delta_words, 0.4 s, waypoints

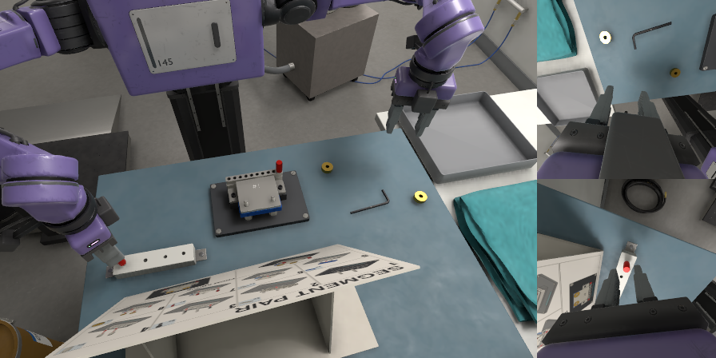R -290 547 240, 0 100 0, -65 0 76, 28. L 265 496 480, 0 100 0, -99 0 16, 46. Base. Camera 1537, -2 81 58, 100 2 0

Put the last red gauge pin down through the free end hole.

R right 1 down 40 L right 0
